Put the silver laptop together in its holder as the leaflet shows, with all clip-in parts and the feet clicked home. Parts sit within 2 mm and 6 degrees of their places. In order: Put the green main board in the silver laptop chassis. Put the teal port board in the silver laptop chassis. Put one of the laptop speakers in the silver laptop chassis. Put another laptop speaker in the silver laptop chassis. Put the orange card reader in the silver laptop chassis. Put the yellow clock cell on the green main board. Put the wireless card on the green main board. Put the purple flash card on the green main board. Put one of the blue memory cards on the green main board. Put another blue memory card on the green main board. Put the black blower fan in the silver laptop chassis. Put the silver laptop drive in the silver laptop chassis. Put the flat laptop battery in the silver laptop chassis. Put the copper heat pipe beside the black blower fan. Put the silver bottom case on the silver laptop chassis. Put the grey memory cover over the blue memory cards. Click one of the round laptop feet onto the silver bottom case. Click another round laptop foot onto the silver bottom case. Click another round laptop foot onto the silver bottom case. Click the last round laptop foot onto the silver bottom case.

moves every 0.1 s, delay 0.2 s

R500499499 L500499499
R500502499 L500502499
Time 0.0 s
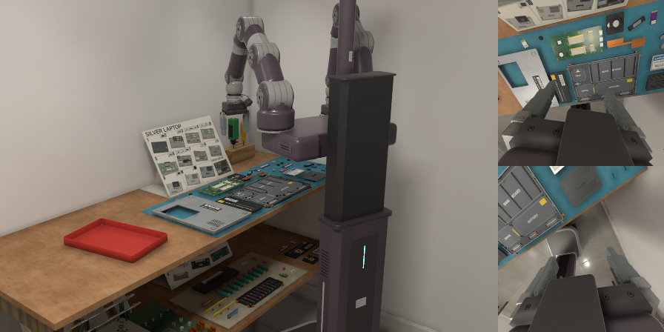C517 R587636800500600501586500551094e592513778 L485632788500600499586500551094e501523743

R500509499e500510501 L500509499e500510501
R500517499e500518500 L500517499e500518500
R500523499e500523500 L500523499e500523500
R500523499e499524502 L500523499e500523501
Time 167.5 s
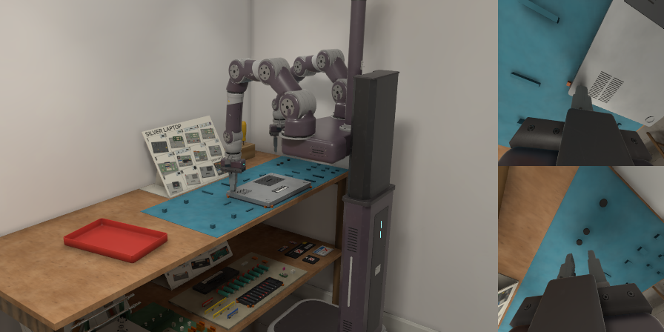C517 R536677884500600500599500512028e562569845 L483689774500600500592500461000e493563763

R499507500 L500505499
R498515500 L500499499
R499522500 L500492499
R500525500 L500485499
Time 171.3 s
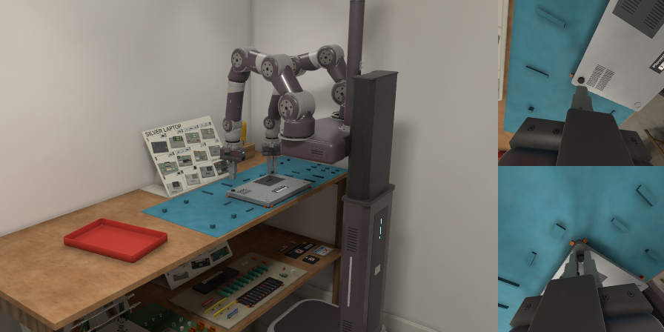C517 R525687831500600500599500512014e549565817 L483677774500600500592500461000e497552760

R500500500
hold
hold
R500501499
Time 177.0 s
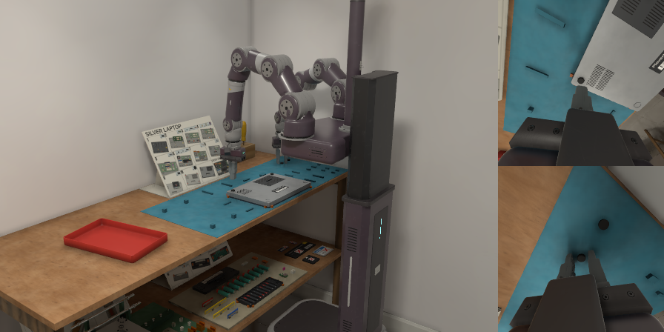C517 R540694892500600500599500512028e564586851 L483677774500600500592500461000e497552760

hold
hold
R500497499
R500489499
R501480497
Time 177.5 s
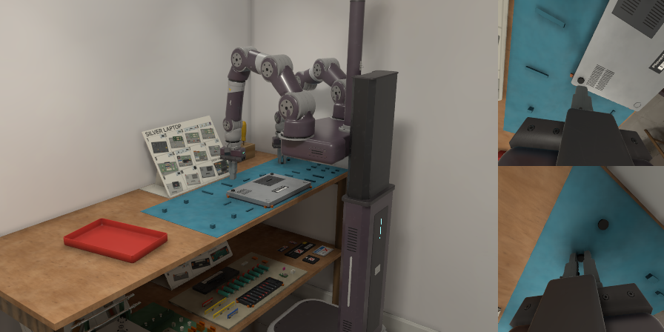C517 R540694892500600500599500512014e564586851 L483677774500600500592500461000e497552760

R503471486
R506468472
R510476457
R512488445
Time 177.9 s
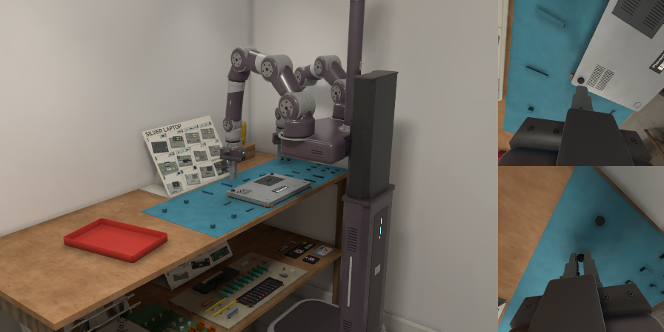C517 R541687890500600500599500512014e564578850 L483677774500600500592500461000e497552760

R513496440
R513498440e502482472
R514499440
R514500439
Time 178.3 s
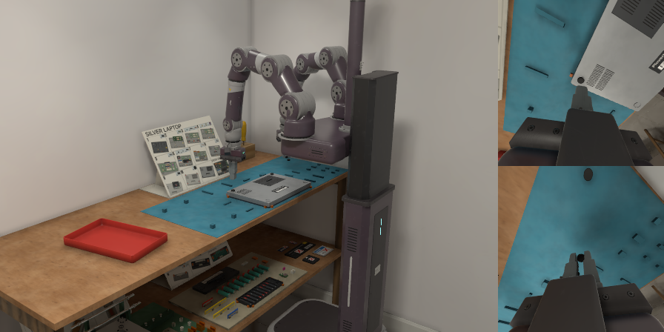C517 R545681870500600501599500512014e565564840 L483677774500600500592500461000e497552760

R514500439
R514499439
R514499439
R514499440e500495465 Le500500501
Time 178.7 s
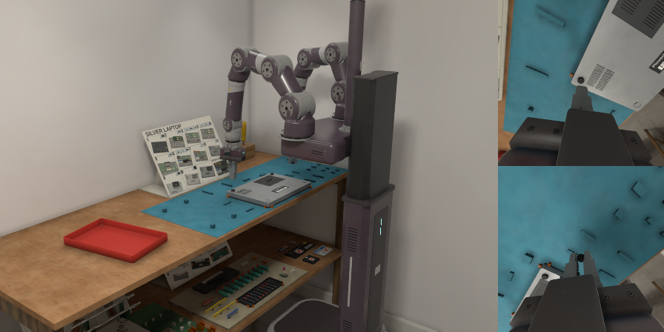C517 R550681846500600501599500512014e565558828 L483677774500600500592500461000e497552760

R514500441e504498460
R514500442e493498465 Le500500499
R513502449e485500471 Le500500498
R510504459500500500500e487504472
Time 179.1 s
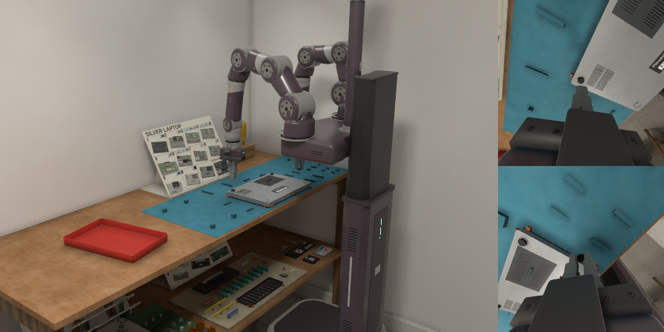C517 R556681821500600500599500512014e565555814 L483677774500600500592500461000e497552760

R509509474e484509486
R504511489e494506496 Le498499503
R501510497e492511501 Le498499502
R501508499e492509501
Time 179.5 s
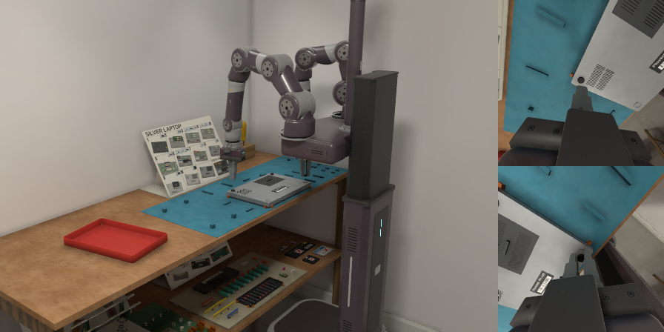C517 R560683804500600501599500512014e559556804 L483677774500600500592500461000e497552760

Re495505500
R501501499
hold
hold
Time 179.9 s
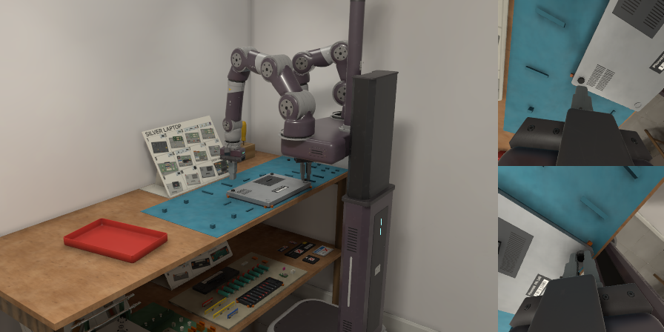C517 R560687803500600500599500512014e557560804 L483677774500600500592500461000e496552760

hold
hold
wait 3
R500502500
R500503499
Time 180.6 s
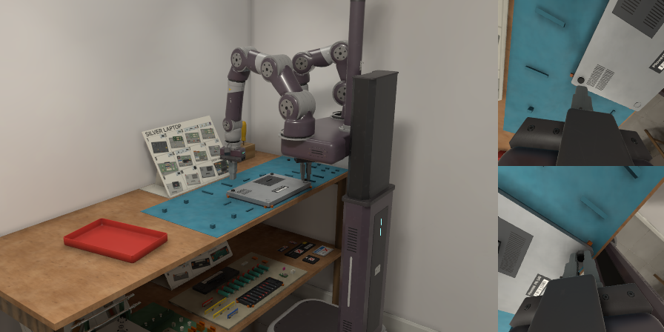C517 R560687803500600500599500512014e557560804 L483677774500600500592500461000e496552760

R500503499
R501503499
R501504500
R501504500
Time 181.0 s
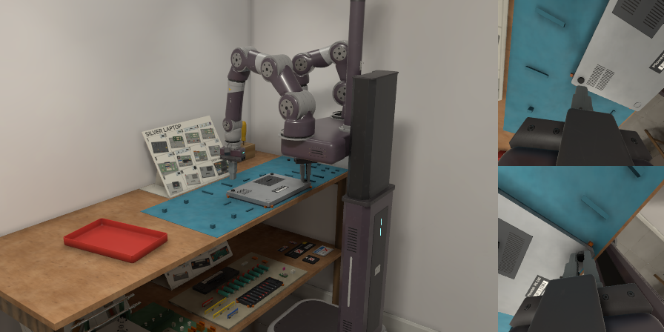C517 R560688803500600500599500512014e556561804 L483677774500600500592500461000e496552760

R501504500
R501506500
R501508500
R501509500e493511502
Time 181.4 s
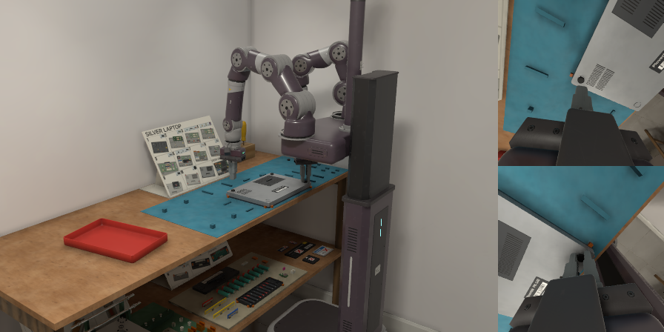C517 R560689803500600500599500512014e556562805 L483677774500600500592500461000e496552760

R501510500e493511502
Re495511502
hold
hold
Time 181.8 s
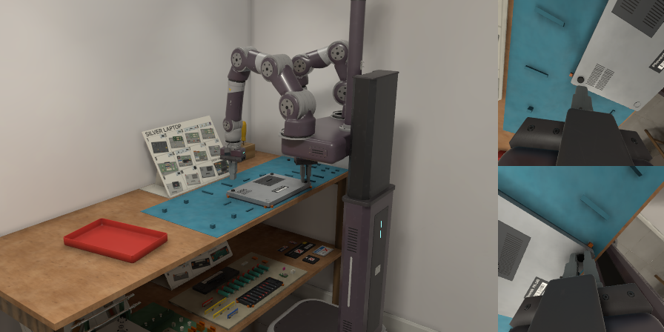C517 R560689803500600500599500512014e555563805 L483677774500600500592500461000e496552761

R501505500
R501501500500500500510
R501500500500500500506
hold
hold
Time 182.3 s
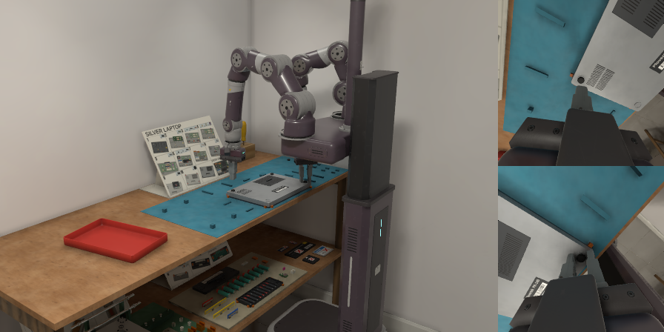C517 R560689803500600500599500512021e555563805 L483677774500600500592500461000e496552760

R501497499 L500499498
R501488499 L495499492
R500480503 L489500483
R497481522500505500500 L480500469
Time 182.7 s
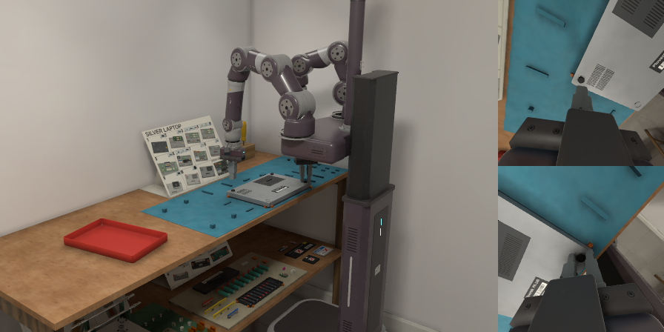C517 R560688803500600500599500512020e555562805 L483677774500600500592500461000e496552760

R495486543500510500508 L471500457
R494492557500513500500e513493545 L466499453499500501500e486500479
R493497562500514499500e507497528 L465499451e474500463
R493500563500514499500e511503538 L465499450e484500478
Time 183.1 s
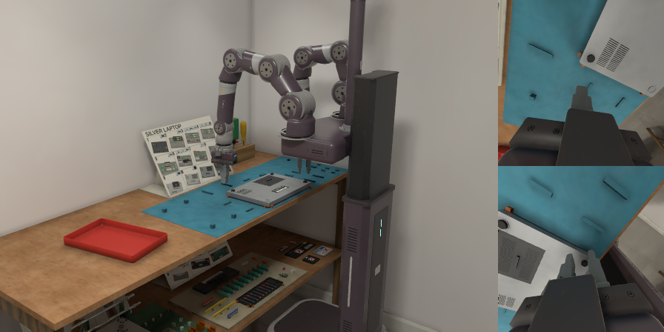C517 R559682815499600500600501503028e560555812 L473677760500600501592500461000e489552752

R492500563501514500500e511505534 L465499449
R494500563501514501500 L468499454
R494499565501515500500 L473499460
R494499566501515500500 L482498472
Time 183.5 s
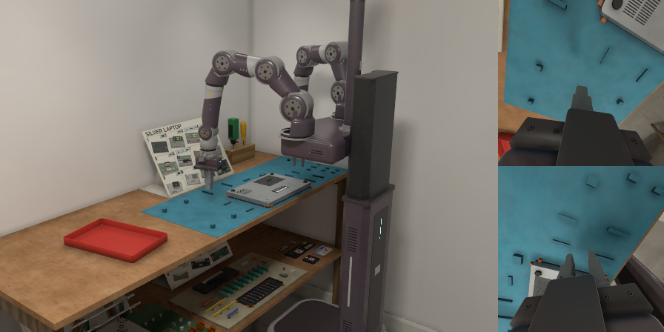C517 R555682841500600499599500483028e564556828 L459677740500600501592500461000e480552736

R494500566501514500500 L489499483
R494500566501514500500 L494499492
R494500566502515500500
R494500565506514499500
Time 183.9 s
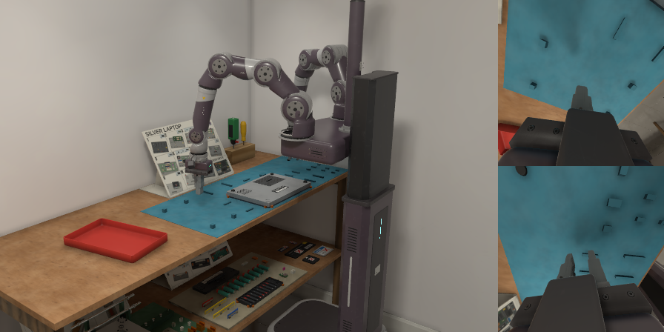C517 R552681868500600499593500464028e568561840 L452677730500600501592500461000e477554726

R495499566509514497500
R496500561510513494500
R497502551510511493500
R499507533507507495500
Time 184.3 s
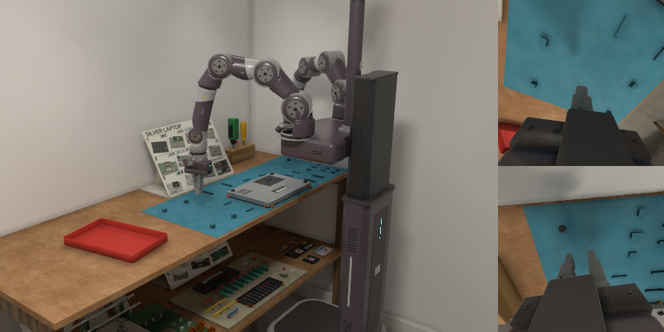C517 R550681894503600506584501446028e569570850 L452677730500600500592500461000e476554725

R500511514
R501508503502501500500
hold
hold
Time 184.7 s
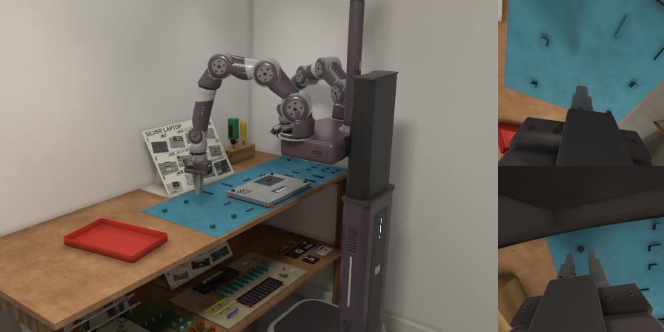C517 R549685906509599512579500439028e567580854 L452677730500600500592500461000e476554725

hold
R501506501
R502512502
R503516503
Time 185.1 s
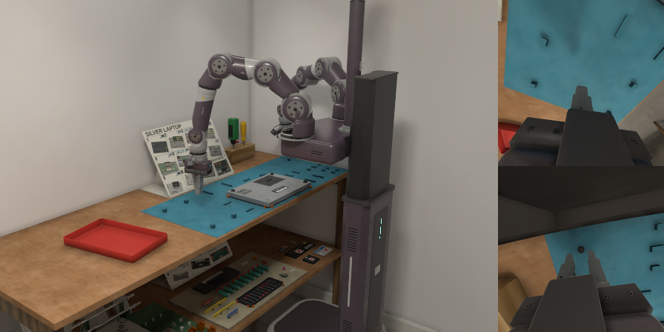C517 R549685906509599513579501439028e567580854 L452677730500600500592500461000e476554725

R503516503
R503513502
R502510501
R501505500
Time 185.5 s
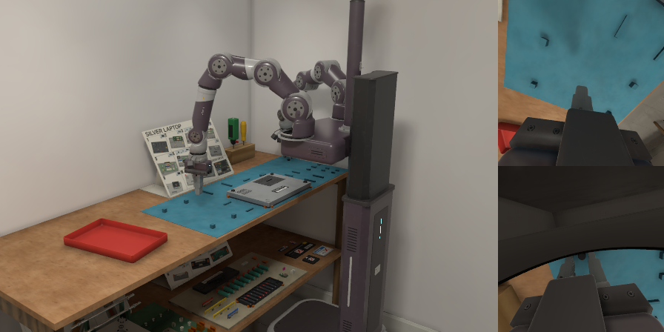C517 R550692907509599513579501439028e567586855 L452677730500600500592500461000e476554725

hold
hold
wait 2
R501499499500500500472
hold
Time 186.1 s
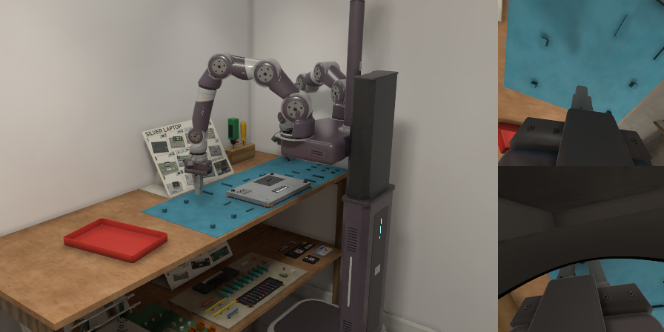C517 R550694907509599513579501439028e567589855 L452677730500600500592500461000e476554725

hold
hold
R501493500
R501484500
R499474493499500501500
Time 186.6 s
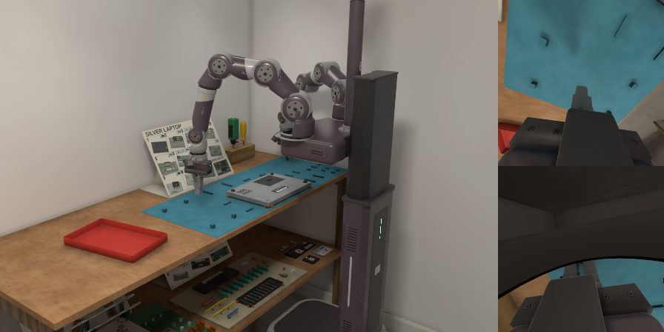C517 R550694907509599513579501439014e567589855 L452677730500600500592500461000e476554725

R496467480498499502500
R492471464495498504500
R488484446490498507500
R486496437489497507500
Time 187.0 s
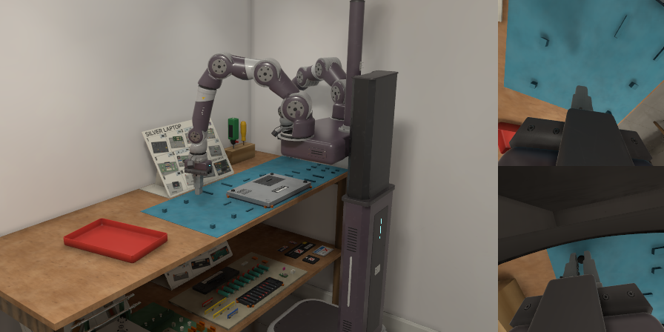C517 R549685904508599513579502439014e567579853 L452677730500600500592500461000e476554725

R487499434492497504500
R488500434496497501500
R488499435498497500500
R488499434499497500500
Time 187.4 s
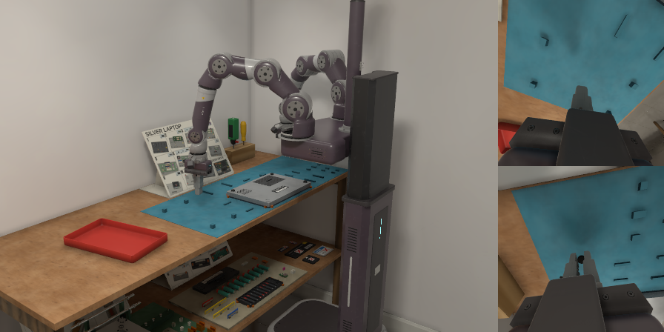C517 R544681881500600502582501442014e565567846 L452677730500600500592500461000e476554725

R488500436499497500500
R488500437499497500500
R488500436499497500500
R488499437499497500500
